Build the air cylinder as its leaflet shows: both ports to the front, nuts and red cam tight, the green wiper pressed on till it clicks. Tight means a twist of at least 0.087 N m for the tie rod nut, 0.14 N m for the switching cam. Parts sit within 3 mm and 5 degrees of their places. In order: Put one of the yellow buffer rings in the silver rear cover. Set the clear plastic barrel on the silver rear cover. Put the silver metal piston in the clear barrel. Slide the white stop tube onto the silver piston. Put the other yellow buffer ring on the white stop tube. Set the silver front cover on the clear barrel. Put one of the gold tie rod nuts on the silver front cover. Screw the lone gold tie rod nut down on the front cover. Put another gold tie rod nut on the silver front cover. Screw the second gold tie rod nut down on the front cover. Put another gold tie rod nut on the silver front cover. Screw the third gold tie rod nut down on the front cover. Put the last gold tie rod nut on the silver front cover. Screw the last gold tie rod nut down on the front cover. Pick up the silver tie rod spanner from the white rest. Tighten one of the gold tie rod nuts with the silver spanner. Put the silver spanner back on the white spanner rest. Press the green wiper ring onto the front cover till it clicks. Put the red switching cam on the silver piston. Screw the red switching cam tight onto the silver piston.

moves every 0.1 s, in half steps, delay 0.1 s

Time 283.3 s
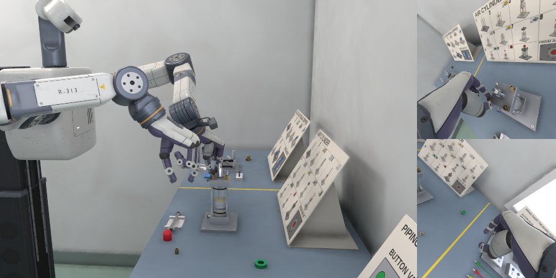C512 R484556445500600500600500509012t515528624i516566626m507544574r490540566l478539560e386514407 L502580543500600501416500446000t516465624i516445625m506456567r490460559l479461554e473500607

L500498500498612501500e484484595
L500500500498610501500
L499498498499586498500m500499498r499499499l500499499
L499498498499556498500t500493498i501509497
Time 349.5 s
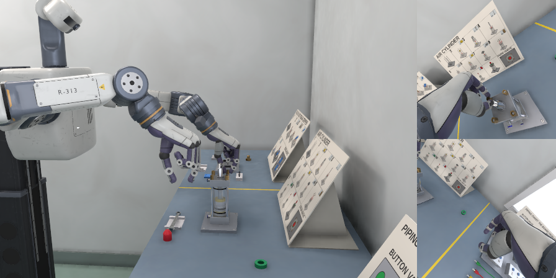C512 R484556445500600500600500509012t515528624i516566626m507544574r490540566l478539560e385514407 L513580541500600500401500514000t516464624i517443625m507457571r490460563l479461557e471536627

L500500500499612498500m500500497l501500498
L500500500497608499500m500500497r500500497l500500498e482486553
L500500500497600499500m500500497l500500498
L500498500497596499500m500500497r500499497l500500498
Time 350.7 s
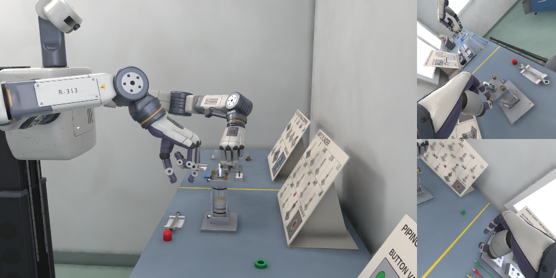C512 R484556445500600500600500509012t515528624i516566626m507544574r490540566l478539560e386514407 L513580541500600499532501595000t515464624i516444625m507455563r490458556l478458551e471537624

hold
hold
L500500500500496500500t501495499i501504499
L500500500500492500500t500501500i500501500
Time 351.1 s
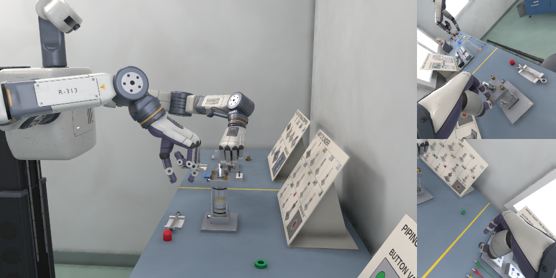C512 R484556445500600500600500509012t515528624i516566626m507544574r490540566l478539560e386514407 L513580541500600499533501594000t515464624i516444625m507455563r490458556l478458551e471537624

L500500500500482500500t500502500i500498500
L497500499500468500500t500504500i499496500
L498502501502440499500
L498502501502414499500m500500501r500500501l500500501e482482563
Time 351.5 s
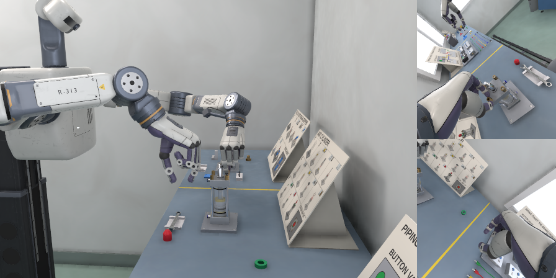C512 R484556445500600500600500509012t515528624i516566626m507544574r490540566l478539560e385514407 L513580541500600500518500598005t515467624i516440625m507455563r490458556l478458551e471537626

L500500500500402500500t500502500i500498500m500502504r500500503l500501503
L499498498497402499500i500498500m500502508r500501504l501503504
L499498498498406501500m500501504r500502507l500501504e493488522
L501500497498404501500i500499500m500500502r500501505l500500502
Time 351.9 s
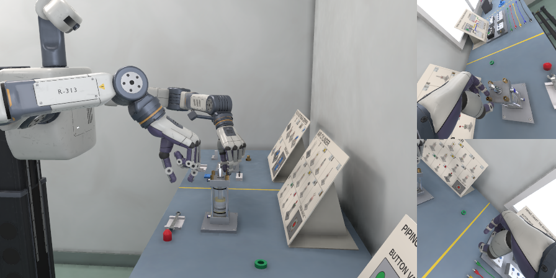C512 R484556445500600500600500509012t515528624i516566626m507544574r490540566l478539560e385514407 L513580541500600500451500587008t515470624i516437625m507457569r490459561l478461555e467532637

L502500499498400501500m500500502l500500502
L502500499500396500500r500500502
L502500499500390500500m499500502r500500502l500500502
L502500499500388500500m499500502
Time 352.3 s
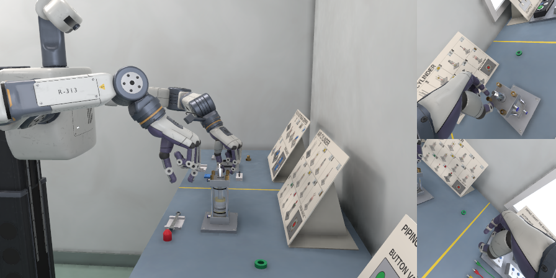C512 R484556446500600500600500509012t515528624i516566626m507544574r490540566l478539560e386514407 L513580541500600499411500546008t515470624i516437625m507457571r490460565l478460557e468533635

L502500499502396499500m500500502r500500501l501500502e524502420
L501500502503420501500m500500502
L501500502503446501500t500496500i500503500m500500502l501501502
L499500503501470502500
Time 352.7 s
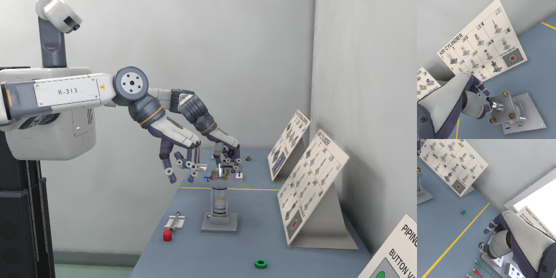C512 R484556445500600500600500508012t515528624i516566626m507544574r490540566l478539560e386514407 L513580541501600499401500484007t515469624i516437625m506457573r490460566l479461559e473534620

Lt500496500i500504500
L500500500501498502500t500496500i500504500
L500500500501508502500i500504500
L500500500500520500500t500498499i500502499l500500499
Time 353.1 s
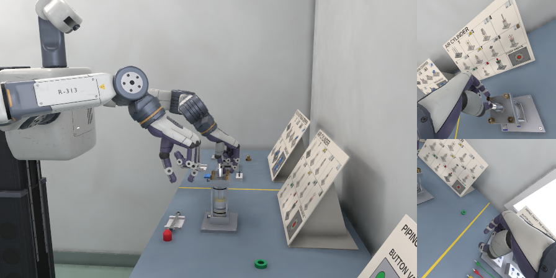C512 R484556445500600500600500509012t515528624i516566626m507544574r490540566l478539560e386514407 L513580541500600499402500479001t515465624i516441625m506457574r490460566l479461560e473534618

L500500500500538500500t501494498i501506498m500500498r500500498l500499498
L501500502500570500500t501490496i502510496m500500497r500500497l501500497
L501500502500596500500m500500497r500500497l501500497e480490575
L500500500499610498500t501490497m500500497r500500497
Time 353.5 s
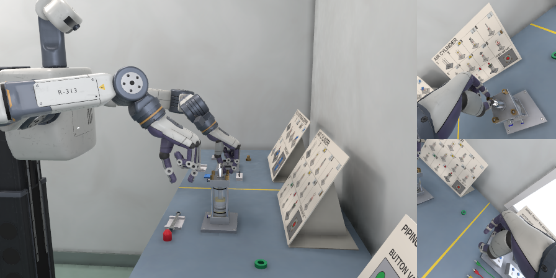C512 R484556445500600500600500509012t515528624i516566626m507544574r490540566l478539560e385514407 L513580541499600500402499520000t516464624i516443625m506457571r490460563l479461557e471534628

L500498500499610498500m500500497r500500497l500500497
L500498500499606498500m500500497r500500497e483484547
L500498500497600499500m500500497r500500497l500500498
L502498499497596499500m500500497r500499497l500499498
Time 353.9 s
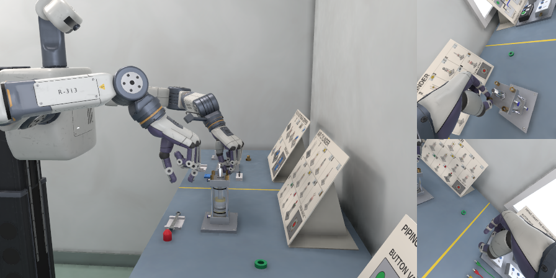C512 R484556445500600500600500509012t515528624i516566626m507544574r490540566l478539560e385514407 L513580541500600501437500578000t516463624i516443625m506457568r490460560l479461554e468531637

L502500499498594501500
L502500499500596500500m500500497r500499498l500499498
L499500498500602500500
L499498498497596499500
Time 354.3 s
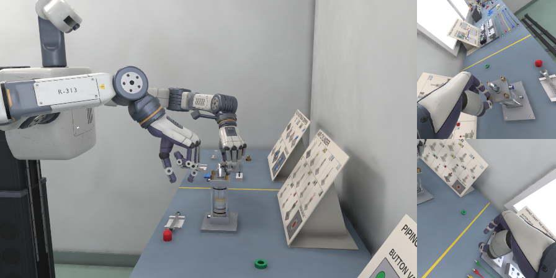C512 R484556445500600500600500508012t515528624i516566626m507544574r490540566l478539560e385514407 L513580541500600500487500599000t516463624i516443625m506456565r491459557l479460552e468533635

L499500498498574501500t500491497i501509497m500499499r499499499l500499499
L497498499500548500500t500494498i501505498l500499500e512498461
L497498499500520500500t500499500i500501500m500500501r500500501l500500501
L497500499500498500500t500502500i500498500m500501501r501501501l500501501
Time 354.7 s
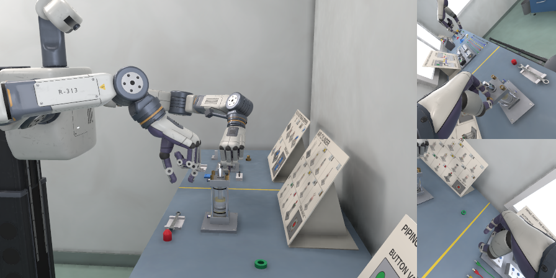C512 R484556445500600500600500509012t515528624i516566626m507544574r490540566l478539560e386514407 L513580541500600499531501595000t516464624i516443625m507456564r490458557l478459551e471536625

L497500499501480502500t500503500i499496500
L498500501503460501500i500497500
L500500500502432499500
L501500502500408500500e482476563
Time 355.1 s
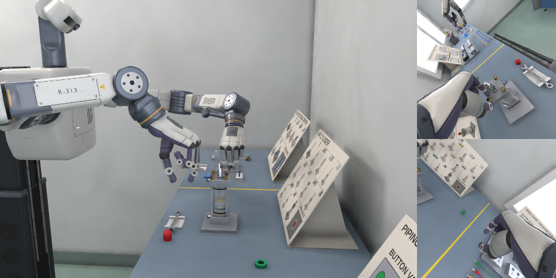C512 R484556445500600500600500509012t515528624i516566626m507544574r490540566l478539560e385514407 L513580541500600500507500600004t516467624i516439625m507457564r491459557l478460552e470535630

L498500501498402501500t500502500i499499500m500500502r499501502l500500502
L497500499498404501500i499498500m500500507r499501506l501501505e490474533
L499500498500408500500t499502500
L501500497500406500500m500500503l500500502
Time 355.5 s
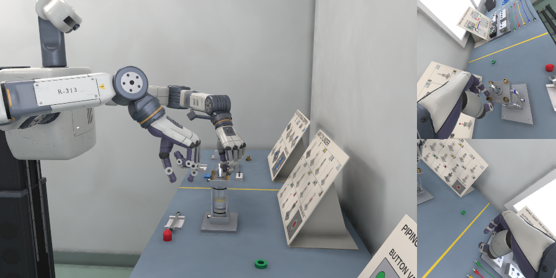C512 R484556446500600500600500508012t515528624i516566626m507544574r490540566l478539560e385514407 L513580541500600500447500585007t515469624i516437625m507457570r490460562l479461556e468530637

L503498498500402500500t500501500i500499500m500500502r500500502l500500502
L502500499500396500500m500500502r500500502
L502500499500390500500r500500502
L502502499500388500500m500500502l500500502
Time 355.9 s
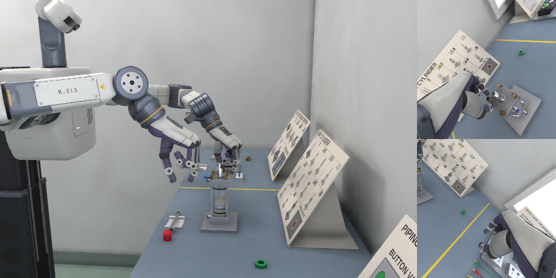C512 R484556446500600500600500509012t515528624i516566626m507544574r490540566l478539560e386514407 L513580541500600500406500534008t515470624i516436625m507457572r490460565l478461558e470530631

L502500499500400500500r500500501
L500500500503424501500m499499502
L499500503503452501500t500496500i500503500
L499502503501474502500l501500500
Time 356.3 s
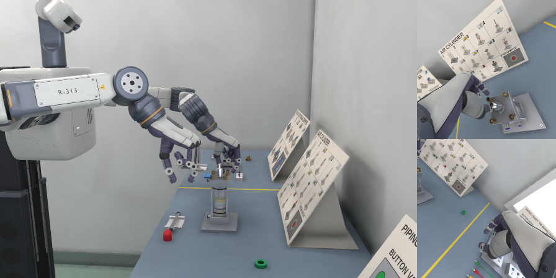C512 R484556445500600500600500508012t515528624i516566626m507544574r490540566l478539560e386514407 L513580541500600499402500483007t515469624i516437625m506456574r490460566l478461560e473532619

hold
L500502500501500502500t500497500i500503500
L500500500502510499500t500497500
L500500500502522499500i500503500
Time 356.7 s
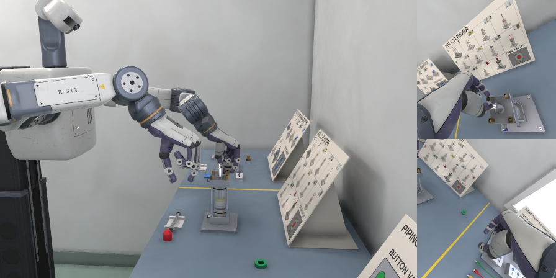C512 R484556445500600500600500509012t515528624i516566626m507544574r490540566l478539560e386514407 L513580541500600500402500480002t515465624i516440625m506456575r490460566l479461560e473532619

L498500501500546500500t500501500i500500501e492492542
L501500502500576500500t500496499i500503499m500500499r500499499l500500499
L501500502500600500500t500492497i501507497m500500497r500500497l500500497e480486578
L501500502500612500500t501489496i502510496
